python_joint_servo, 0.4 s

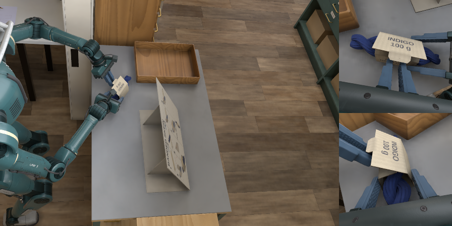R joints 32 1 -47 80 -147 42 -10, 540 139 29, 51 70 -50, 81 -58 1, 60. L joints 41 48 -45 104 -121 68 3, 532 199 63, 44 -33 -83, -61 -79 -1, 13. Torso joints 371. Base. Camera 291 -816 1448, 29 48 -83, 95 -24 19
right.servo_j([0.563, 0.019, -0.827, 1.401, -2.569, 0.736, -0.182])
right.gripper.move(0.060)
left.servo_j([0.712, 0.829, -0.781, 1.814, -2.115, 1.181, 0.051])
left.gripper.move(0.013)
torso.move(0.371)
base.move(0.000, 0.000, 0.000)

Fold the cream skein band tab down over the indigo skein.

right.gripper.move(0.052)
left.servo_j([0.747, 0.816, -0.769, 1.815, -2.104, 1.199, 0.057])
